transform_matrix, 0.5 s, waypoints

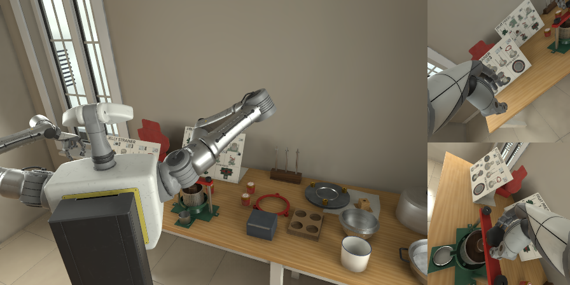R 512 -252 243, -1 -2 -100, 93 38 -2, 52, tips 13 16 134, 25 85 136, 7 84 136, -11 43 71. L 605 309 343, 0 0 -100, -78 63 0, 42, tips 14 -22 134, 25 -80 135, 7 -80 135, -11 -43 71. Base. Camera -785 -282 995, 90 -7 -43, -10 -99 -6
right matrix: -0.380 0.925 -0.009 0.512 0.925 0.380 -0.019 -0.252 -0.014 -0.016 -1.000 0.243; gripper: 0.052; thumb: 0.013 0.016 0.134; index: 0.025 0.085 0.136; middle: 0.007 0.084 0.136; ring: -0.011 0.043 0.071
left matrix: -0.629 -0.777 0.000 0.605 -0.777 0.629 -0.002 0.309 0.002 -0.001 -1.000 0.343; gripper: 0.042; thumb: 0.014 -0.022 0.134; index: 0.025 -0.080 0.135; middle: 0.007 -0.080 0.135; ring: -0.011 -0.043 0.071
base: 0.000 0.000 0.000

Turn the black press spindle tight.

right matrix: -0.474 0.880 0.001 0.515 0.880 0.474 0.002 -0.252 0.001 0.002 -1.000 0.244; gripper: 0.030; thumb: 0.017 0.056 0.123; index: 0.023 0.064 0.132; middle: 0.007 0.065 0.130; ring: -0.011 0.043 0.068
left matrix: -0.629 -0.777 0.000 0.606 -0.777 0.629 -0.002 0.309 0.001 -0.001 -1.000 0.343; thumb: 0.013 -0.021 0.134; ring: -0.011 -0.044 0.071
